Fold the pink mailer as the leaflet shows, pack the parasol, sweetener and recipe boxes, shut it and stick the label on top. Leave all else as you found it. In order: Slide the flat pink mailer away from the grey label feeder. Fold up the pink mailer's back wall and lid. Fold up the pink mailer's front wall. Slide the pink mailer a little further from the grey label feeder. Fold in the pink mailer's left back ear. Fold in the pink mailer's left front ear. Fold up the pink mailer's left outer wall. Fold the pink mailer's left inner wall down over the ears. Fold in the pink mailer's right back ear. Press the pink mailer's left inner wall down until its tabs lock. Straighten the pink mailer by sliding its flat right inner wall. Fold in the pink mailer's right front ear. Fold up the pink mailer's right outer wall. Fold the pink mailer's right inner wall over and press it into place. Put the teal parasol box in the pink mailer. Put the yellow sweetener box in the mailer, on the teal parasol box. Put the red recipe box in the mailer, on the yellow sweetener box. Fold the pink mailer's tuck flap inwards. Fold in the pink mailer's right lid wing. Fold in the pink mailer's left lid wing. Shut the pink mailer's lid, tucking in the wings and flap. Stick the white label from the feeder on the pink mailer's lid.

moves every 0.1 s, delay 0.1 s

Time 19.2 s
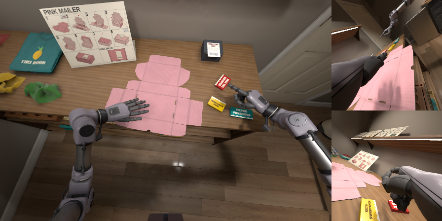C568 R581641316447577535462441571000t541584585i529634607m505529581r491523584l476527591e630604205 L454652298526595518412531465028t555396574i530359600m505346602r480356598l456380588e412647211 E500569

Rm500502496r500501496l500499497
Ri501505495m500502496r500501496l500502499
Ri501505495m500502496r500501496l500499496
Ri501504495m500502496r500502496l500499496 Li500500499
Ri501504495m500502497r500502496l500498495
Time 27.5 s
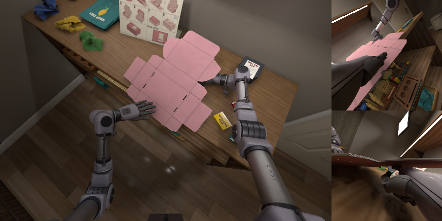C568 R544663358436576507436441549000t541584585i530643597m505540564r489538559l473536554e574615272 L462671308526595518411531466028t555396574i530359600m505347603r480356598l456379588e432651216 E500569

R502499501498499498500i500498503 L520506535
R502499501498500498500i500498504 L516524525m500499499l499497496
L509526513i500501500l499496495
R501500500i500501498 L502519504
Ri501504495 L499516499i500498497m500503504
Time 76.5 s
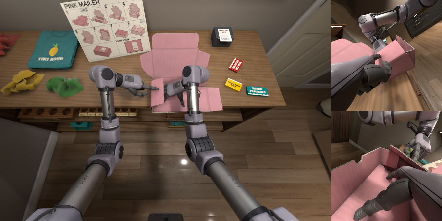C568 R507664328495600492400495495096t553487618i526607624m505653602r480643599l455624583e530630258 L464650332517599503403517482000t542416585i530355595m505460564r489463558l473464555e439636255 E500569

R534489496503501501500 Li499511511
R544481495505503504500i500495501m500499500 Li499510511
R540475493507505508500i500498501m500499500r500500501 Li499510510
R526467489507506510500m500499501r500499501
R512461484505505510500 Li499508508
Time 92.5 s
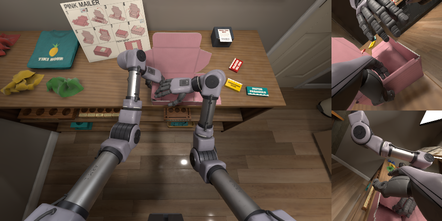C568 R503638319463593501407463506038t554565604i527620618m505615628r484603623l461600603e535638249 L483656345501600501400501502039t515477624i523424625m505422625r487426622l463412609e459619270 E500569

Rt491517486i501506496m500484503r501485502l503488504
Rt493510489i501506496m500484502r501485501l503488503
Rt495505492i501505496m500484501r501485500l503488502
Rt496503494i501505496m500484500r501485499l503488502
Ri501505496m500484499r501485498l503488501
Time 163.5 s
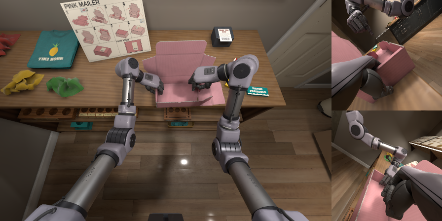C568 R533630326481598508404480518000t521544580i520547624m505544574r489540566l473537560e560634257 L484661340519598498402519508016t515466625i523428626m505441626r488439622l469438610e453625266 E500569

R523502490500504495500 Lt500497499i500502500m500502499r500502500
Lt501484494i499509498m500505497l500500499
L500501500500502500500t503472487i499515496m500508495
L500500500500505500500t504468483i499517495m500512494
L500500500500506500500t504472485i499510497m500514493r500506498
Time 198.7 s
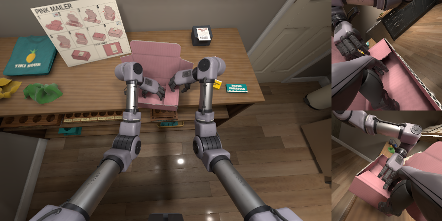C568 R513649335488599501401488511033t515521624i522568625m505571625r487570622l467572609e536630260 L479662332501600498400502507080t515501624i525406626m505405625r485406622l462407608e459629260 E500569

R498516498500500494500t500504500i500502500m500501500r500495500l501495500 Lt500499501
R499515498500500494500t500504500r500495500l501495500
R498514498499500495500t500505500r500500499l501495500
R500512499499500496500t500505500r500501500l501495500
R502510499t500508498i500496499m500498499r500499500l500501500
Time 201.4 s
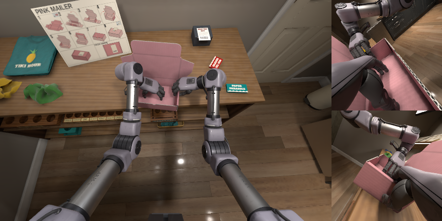C568 R516658335467594504406467509009t515541621i522564625m505565624r488565621l468567610e549635255 L479662333501600498400502507082t515502625i525406626m505404625r485406622l462407608e459629260 E500569

Rt503518493i499486495m500495499r500499500l500494499
Rt503520491i499486494l500495499 Lt501500500m500502502
Rt503522490i499485494m500494498r500499500l500495499 Lm500503502
R500497500501501498500i499484494l500495499 Lt502500500m500504502
R499500501500501493500t504522490m500494498l500495499 Lm500505502
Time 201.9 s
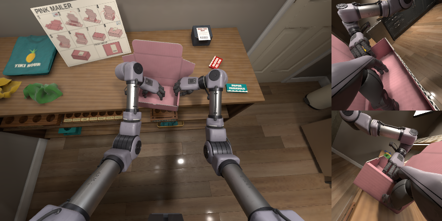C568 R516657334466594503406466510004t515541622i522560624m505561624r488562620l468564609e550635255 L479662333501600498400502507082t514501624i525406626m505402625r485406622l462407608e459629260 E500569

R498504501500501490500r500498500l500496499
R497507500499501489500m500494498l500496499 Lm500505502
R498508500499501492500 Lm500506502
Rt503521491r500498499l499497500 Lt502498500
Rt503526487i499485494l500500501 Lm500506502
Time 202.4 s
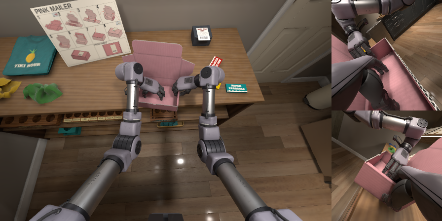C568 R516658335481598502402481510004t516541622i522559624m505560624r488561621l469562609e542634257 L479662333501600498400502507082t515502624i525406626m505403625r485406622l462407608e459629260 E500569

Lm500507502
Rr500498500l500499500 Lt501497501
Rl500497499 Lm500507502
L498508497501501504500m500508502
L499504498504503503500t501496501
L500500499506504503500t500497500
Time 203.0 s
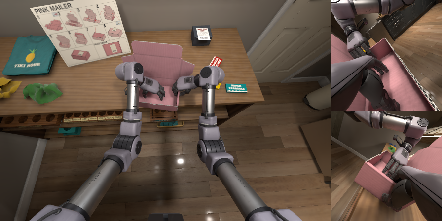C568 R516658335481598502402481510003t516542622i522560624m505560624r488561621l469562609e542634257 L479662333501600500400501508081t516501625i525406626m505404625r485406622l462407608e459629260 E500569

L500496501507504502500m500508501
Rr500497499l500499500 L501496505507503501500t499501499m500506500
L502497511507501501500t499502500m500499499
L502499514506500501500t499502500m500495499
L501499516506500500500m500494499
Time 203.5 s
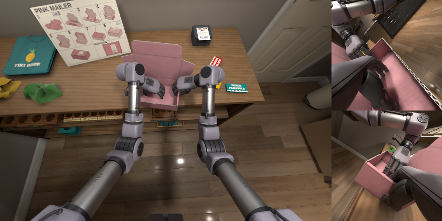C568 R516658335481598503402481511003t515542622i522560625m505560624r488561621l469562609e542633257 L480661335500599512401499513076t516499624i525406626m505411626r485406622l462407608e461630259 E500569

R499508508499498500500 L500500517504498499500
R500507519499495500500 L500500518502495500500
R501507526500494500500 L500499521501493500500
R502507527500494500500 L501500521500493500500
R503506525500494499500 L501501519500494500500
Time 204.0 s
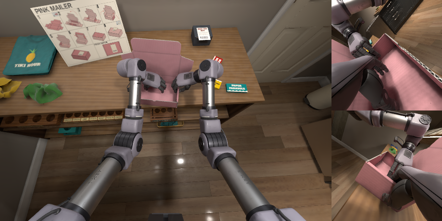C568 R516658341481598501402481505003t515542621i522561625m505561624r488561621l469562609e544627264 L481660345499598517400498507079t515500624i525406626m505406625r485406622l462407608e460626263 E500569

R502506524500494499500 L501500518500494500500
R502506520500495500500 L501500515500495500500
R502506514500496500500 L500499510500496500500
R502506507 L500485497497497497500
L499467483492499494500
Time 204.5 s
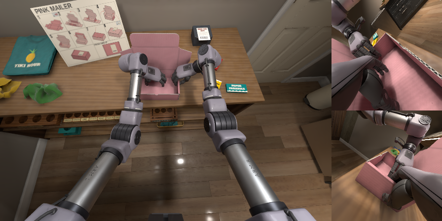C568 R516658353481598499402481494003t515543621i522561625m505561624r488561621l469562609e546607279 L481660354498599516400498496080t515500624i525406626m505406625r485406622l462407608e459620269 E500569

L500457479489498490500
Rt504524488i499483493m500493497l500498500 L503457483489496487500
L505459487490495485500
L506463489491495485500
L503475492493497489500
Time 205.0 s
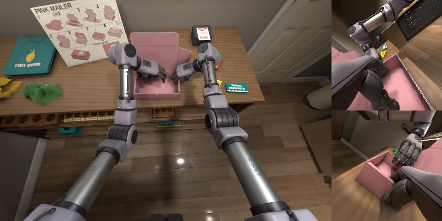C568 R516658354481598499402481494003t516543621i522561625m505561624r488561621l469562609e546607280 L483640345515599502402515490080t515500624i525406626m505406625r485406622l462407608e455621270 E500569

Rl500497499 L502489496
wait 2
Rl500499500
hold
Lt502499500i500498499
Lt526484501i501491498m500493500r500498500
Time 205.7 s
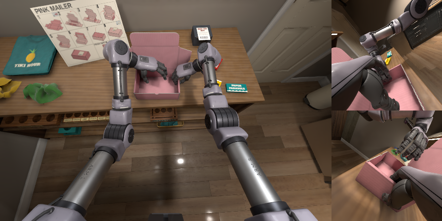C568 R516658354481598499402481494003t516543621i522561625m505561624r488561621l469561609e546607280 L485634343525597496404524486080t515500624i525406626m505406625r485406622l462407608e453621270 E500569

Lt551458490i503469488m500478499r499486498l499495498
Lt553433472i504462480m500461491r498474494l497486492
Lt523422456i504465475m500456482r496458480l495479486
Lt489435459m500466479r497470484l495477481
Lm500485488l496482483
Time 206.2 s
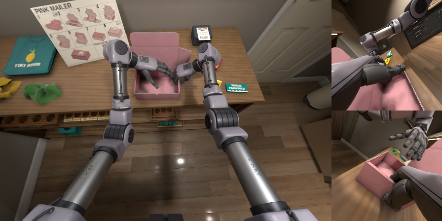C568 R516658354481598500402481494003t516543621i522561625m505561624r488561621l469562609e546607280 L484634343525597496404524486053t578434598i529366606m505365617r482376614l460395601e453621270 E500569

Lt486487493i500499499m500496496l498491491
Lt497504505i498518516m500514511r501505504l499497496
Lt496518512i495549530m500561520r503535516l503514510
Lt487531512i492578525m500596493r507581503l512554516
Lt474541505i493576508m500584459r507587467l516578489
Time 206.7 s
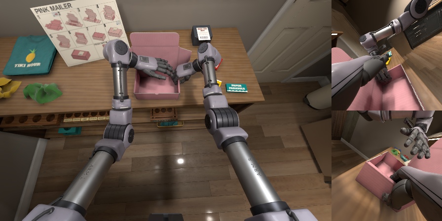C568 R516658354481598500402481494003t516543621i522561625m505561624r488561621l469562609e546607280 L484634343525597496404524486013t557404581i528378616m505373620r482373612l457383590e453621270 E500569

Lt469541496i496546497m500542455r504556451l512562460
Lt479526494i498518496l505527459
Lt490512497m500502493
Lt496503497m500500495r500501493
L504500499501501498500i500501500r500500495
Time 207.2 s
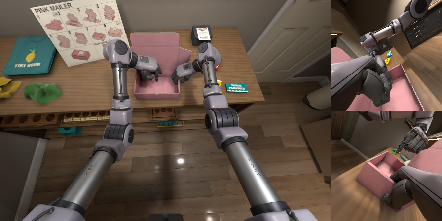C568 R516658354481598500402481494003t516543621i522561625m505561624r488561621l469562609e546607280 L484634343525597496404524486000t524453583i521451625m505457578r489460572l473463561e453621270 E500569

L514499499502503492500t498502499i500502500r500500496l500500499
L523499498503506487500t499501499
L527499497503507485500t499501498
L529500497503507485500t499500498
L534504497503506487500t499500499i500501500
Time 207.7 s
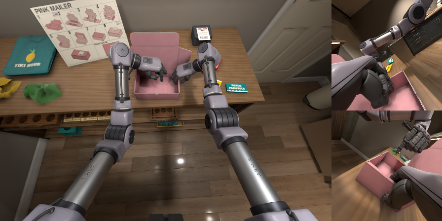C568 R516658354481598500402481494003t516543621i522561625m505561624r488561621l469562609e546607280 L493633343539592497408539494000t522456581i520453624m505457575r489460566l473463559e453622269 E500569

L539510496503505490500
L541519495i500499500
L534523496i500499500
L519519498
L506515499
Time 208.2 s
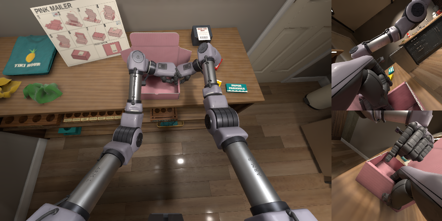C568 R516658354481598500402481494003t516543621i522561625m505561624r488561621l469562609e546607280 L513639341551586497414551502000t521456580i520454624m505457575r489460566l473463559e462622267 E500569

L498511500
L497511500
Rt503523488i499482493l500498499 L496510500
L495511500
L496510500
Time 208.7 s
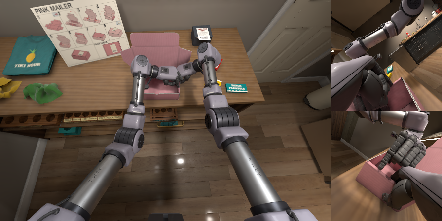C568 R517658354481598499402481494003t516543621i522561625m505561624r488561621l469562609e546606280 L514644341552586498415552503000t521456580i520455624m505457575r489460566l473463559e462623266 E500569

Rl500499500 Li500498501
Li500498501
hold
L500509500i500501500
L500511500
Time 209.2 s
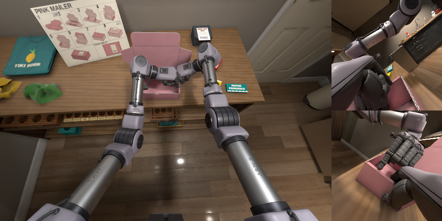C568 R517658354481598498402481494003t516543621i522561625m505561624r488561621l469562609e546606280 L513645341552585499415552504000t521456580i521451625m505457575r489460567l473463559e462623266 E500569

L500514500i500503499r500501498
L500516500
R500505498501500500500 L499517500497499501500
L499517499i500506498
hold
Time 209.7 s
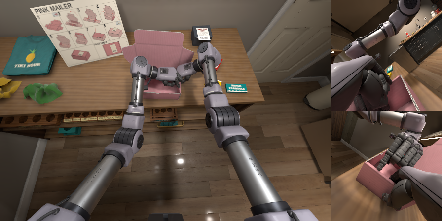C568 R517658354481598498402481495003t516543621i522561625m505561624r488561621l469561609e546605280 L513645341553585499415553504000t521456580i521449626m505457575r489460567l473463559e461623266 E500569

Li499508497
hold
Li499509497r500501498
Li499512496
L497516499i499513495
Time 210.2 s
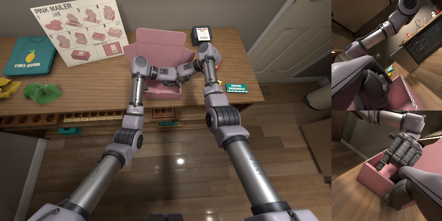C568 R517658354481598497402481495003t516543621i522561625m505561624r488561621l469561609e546605280 L513645341554584499416554504000t521456580i521447626m505457575r489460566l473463559e461623265 E500569

L495516499
L493516499
L493516499
R499505498 L494516499i499517493
Li498519493
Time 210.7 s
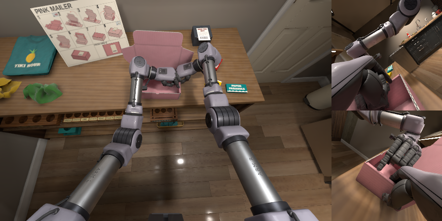C568 R517658354481598498402481494003t516543621i522561625m505561624r488561621l469561609e546606280 L512646341554584498416554503000t521456580i521445627m505457575r489461565l473463559e460623266 E500569

L498515498i498521492r500500501
Rt502522489m500492497 Li498522491
Li498519493
Li498520492r500499501
hold
Rt501513494i499488496m500495498r500498500 Li498522490r500499502
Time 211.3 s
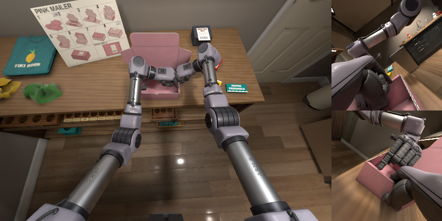C568 R517658354481598498402481494003t515543621i522562625m505561624r488561621l469562609e546606280 L511646341554584498416554503000t521456580i521447626m505457575r489461565l473463559e459623266 E500569

Rt500502499i500498499m500499499r500499500l500499500 Li498523489
Rt500499500i500501500m500501500r500501500l500501500 Li498524489r500499502
Li498523489
Rt500499500r500501500l500501500 Li498526488
Rt500499500i500501500m500501500r500501500l500501500 Li498524488
Rt500496500i500503500m500504500r500504500l499504500 Li498526487
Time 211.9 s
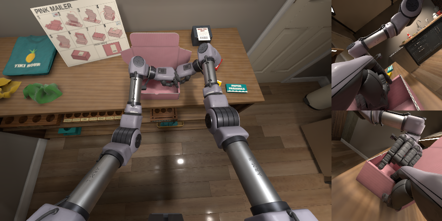C568 R517659354481598499402481494007t515541621i522564625m505563624r488563621l468563609e546606280 L511646341554584497416554503000t521456580i521448626m505457575r489460567l473463559e460623266 E500569

Rt500486502i501508500m500509500r499507500l499507500
Rt500482503i501511500m500512501r499510500l498509500 Li498526486
Rt500484502i501508500m500508501r499508500l498508500 Li498527486r500500499
Ri500503500 Li498527485
Rt500495501m500499500 Li498528485
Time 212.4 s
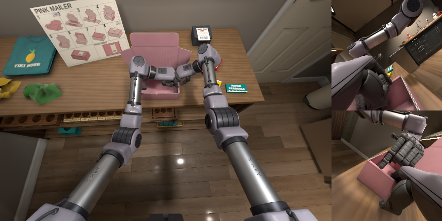C568 R517659354481598499402481494036t515524624i523575625m505575625r487573622l466573609e546607280 L511645341554584497416554503000t521456580i521450626m505457575r489460567l473463559e460623266 E500569

Ri500499500
Li498528484
L495517498
hold
L494518498i498528484
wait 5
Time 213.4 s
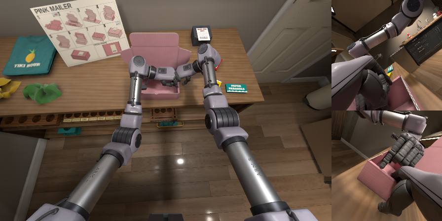C568 R517659354481598499402481494040t515519625i523574625m505574625r487575622l466575609e546607280 L512645341554584497416554502000t521456580i521451625m505457575r489460566l473463559e460623266 E500569

hold
hold
R497501498
R496501498 Li498529483
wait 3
L499504497
L502490498
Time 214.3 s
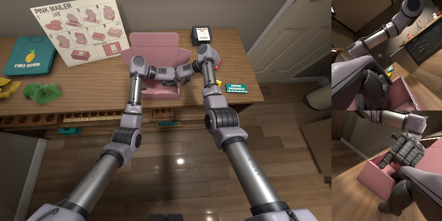C568 R516659354481598499402481494040t515519625i523574625m505574625r487575622l466575609e545607280 L512645341554584497416554502000t521456580i521451625m505457575r489460566l473463559e460623266 E500569

L497477499i499514490
L487469503i500496503
L478472504i501490506
L476477503
L484486502i501493503
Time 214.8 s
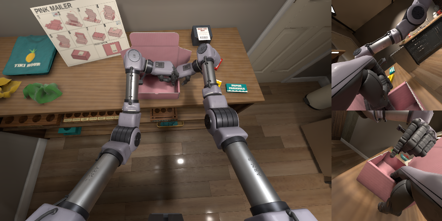C568 R516659353481598499402481494040t515519625i523574625m505574625r487575622l466575609e546607280 L507635341552586497414552502000t521457581i520460622m505457575r489460566l473463559e458622268 E500569

hold
Li500498501
Li500499500
hold
hold
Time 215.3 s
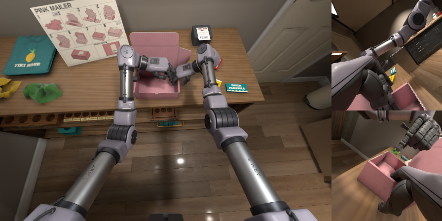C568 R516659353481598499402481494040t515519625i523574625m505574625r487575622l466575609e546607280 L503631342552586497414552502000t521456580i520454624m505457575r489460566l473463559e455621269 E500569

Lt500500502i500496501
Lt499501516i502482505m500499511r500501505l500500501
Lt497517537i503468505m500488532r500499524l501503514
Lt495545540i505452499m500459546r499473550l499489539
Lt495551525i504464497m500446537r496446549l492457546
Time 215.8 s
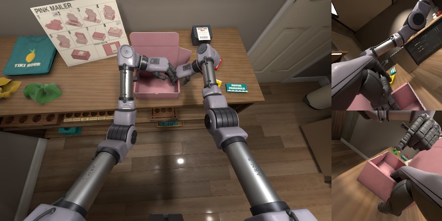C568 R516659353481598499402481494040t515519625i523574625m505574625r487575622l466575609e546607280 L503631342552586497414552502000t520458599i522435629m505455589r489462575l473464563e455621269 E500569

Lt497538506i503475495m500457516r495438527l487437527
Lt499517498m500477502l490453505
Lt500506498m500488499r498482498l495476494
Lt500503499l498491496
Lr500498499
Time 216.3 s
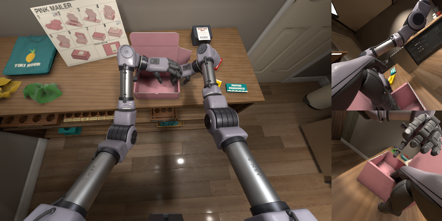C568 R516659353481598499402481494040t515519625i523574625m505574625r487575622l466575609e546607280 L503631342552586497414552502096t515511623i526395624m505397625r484396623l461403606e456621269 E500569

Rt500497500i500503500m500503500r500503500l500502500 L492500501500500503500t500493501i499507501m500505500r500503499l500501501
Rt500494500i501506500m500506500r499506500l499506500 L476501503501499510500t500490501i499509501m500509500r501507500l501505503
Rt500491500i501509500m500509500r499509500 L463501505501499516500i499508501m500510500r501509500l502507504
Rt500489500i501510500m500510500r499510500l498510500 L459501505501499518500t500495500i500505500m500505500r500505500l501503501
R500495500500501499500t500489500i501511500m500511500r499510500l498510499 L459502505500499518500t500496500i500502500m500501500r500505500l501502501
